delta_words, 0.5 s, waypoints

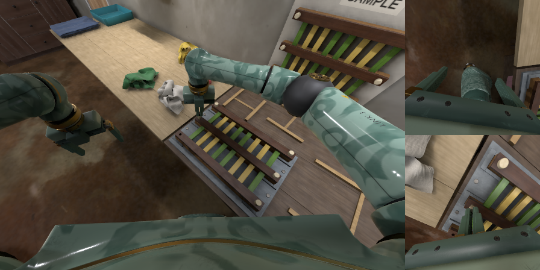R -12 430 387, 0 100 0, 100 0 2, 5. L -333 390 213, 0 100 0, 91 0 42, 110. Base. Camera 518, 0 84 54, 100 0 0

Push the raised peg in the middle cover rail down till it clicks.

R down 21 near 1 tipaway 0 open 3 L right 0 B500500500
